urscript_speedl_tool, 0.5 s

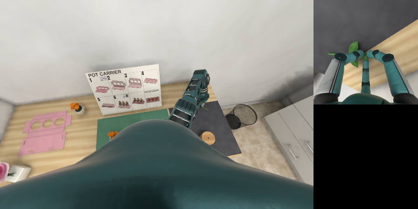R 270 749 395, -4 100 6, -56 -7 82, 14, tips 0 -15 152, 10 6 152, -17 10 153. Base. Camera 778, 0 89 45, 100 0 0

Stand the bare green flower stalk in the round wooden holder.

speedl(in_tool([-0.018, -0.011, -0.046, -0.73, 0.01, 0.59]), a=5)
rq_move(255)
set_thumb([0.000, 0.000, 0.000])
set_index([0.000, 0.000, 0.000])
set_middle([0.000, 0.000, 0.000])
set_base([0.000, 0.000, 0.000])
